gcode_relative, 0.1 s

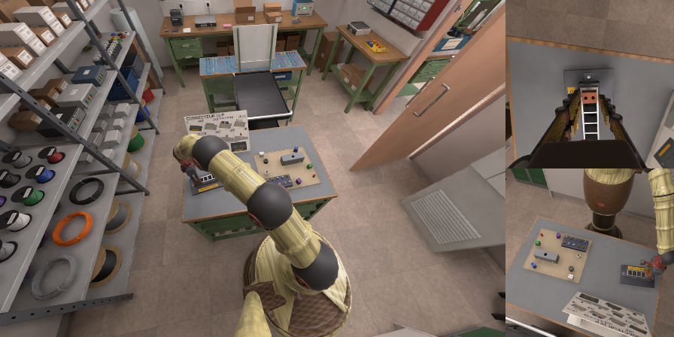R 628 413 78, -1 -1 -100, 99 14 -1, 38. Base. Camera 48 183 1027, 52 -12 -85, -22 -98 1

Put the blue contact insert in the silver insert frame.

G91 G1 X-0.1 Y-0.3 Z3.4
